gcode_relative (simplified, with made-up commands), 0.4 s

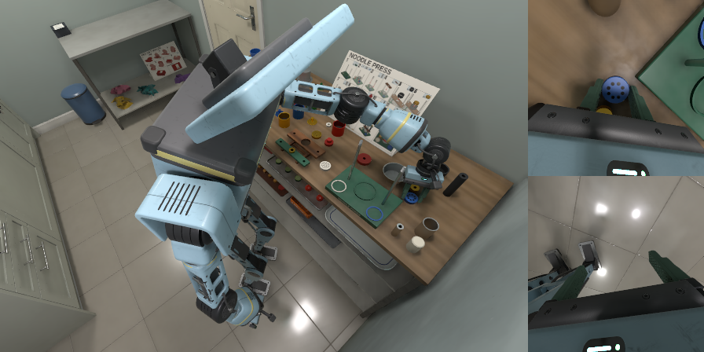R 118 -300 393, 0 0 -100, -2 -100 0, 110. L 642 155 880, -2 -25 -97, -99 12 -1, 45. Base. Camera 293 -447 1716, -21 56 -80, 96 25 -8

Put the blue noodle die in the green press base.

T2 G91 G1 X0.4 Y0.0 Z55.8 A0.0 B0.0 C0.0 S42.9
